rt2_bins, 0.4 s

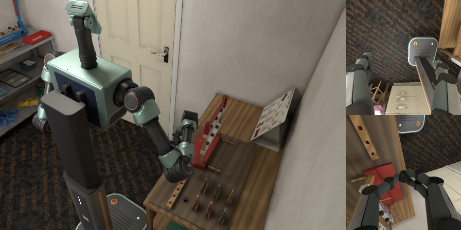R 340 -299 228, 13 24 -96, 5 97 24, 12, tips 0 -16 145, 12 14 146, -12 13 147. L 242 255 185, 0 4 -100, -5 -100 -4, 126, tips 0 75 145, 12 -74 147, -12 -74 147. Base. Camera -573 -780 1329, 65 38 -66, 55 -84 5

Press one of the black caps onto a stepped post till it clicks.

0 200 143 179 139 102 84 255 128 128 128 128 128 128 128 128 128 128 128 128 128 128 128 0 128 128 128 128 128 128 128 128 128 128 128 128
